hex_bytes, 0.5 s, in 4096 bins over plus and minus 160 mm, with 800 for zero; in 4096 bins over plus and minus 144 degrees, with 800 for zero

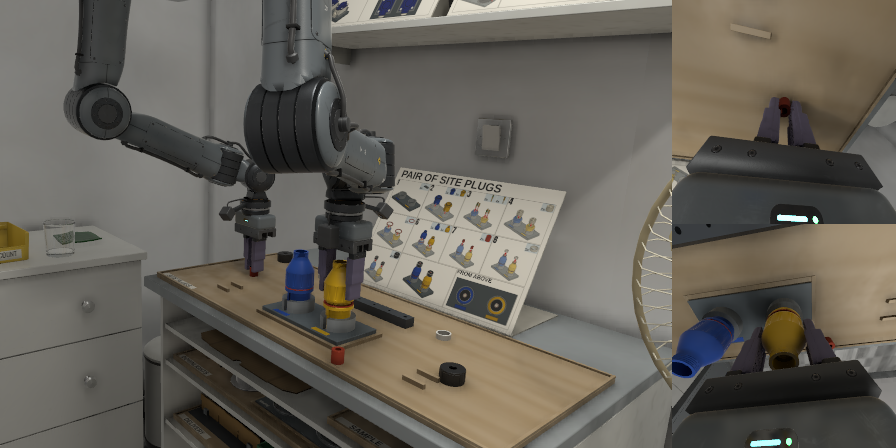R 23 304 946, 0 100 0, 71 0 -70, 53. L -168 363 1263, 0 100 0, -68 0 73, 17. Base. Camera 398, 1 20 98, 100 -6 0

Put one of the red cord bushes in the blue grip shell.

802807804802807B708A5800800800800800800FFF800800800
